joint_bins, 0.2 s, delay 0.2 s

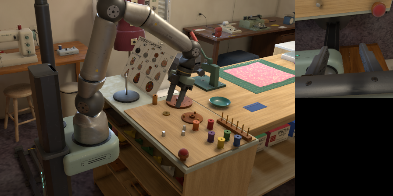R joints 50 10 33 116 -11 74 -11, 355 -136 223, -32 0 -95, 0 -100 0, 54. Torso joints 565. Base. Camera -342 -1039 786, 48 76 -44, 85 -52 3

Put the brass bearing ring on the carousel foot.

105 147 130 120 124 128 156 126 128 128 128 128
